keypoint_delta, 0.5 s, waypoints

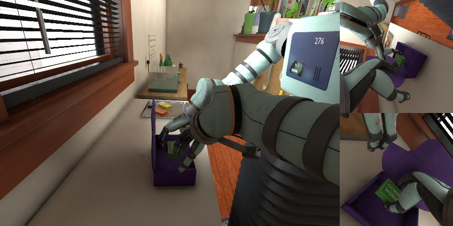R 22 325 481, 1 100 0, -100 1 -6, 40, tips 13 13 104, 18 65 105, 4 66 105. L 31 267 349, -43 90 -2, 4 -1 -100, 54, tips 12 -6 104, 18 -73 105, 3 -72 105. Base. Camera 424, 1 40 92, 100 -2 0

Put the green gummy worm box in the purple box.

R500535500486500499514500501t501511499i500493499m500495499 L500500500500501496500501505t500501500i500500500m500500500 B500500500
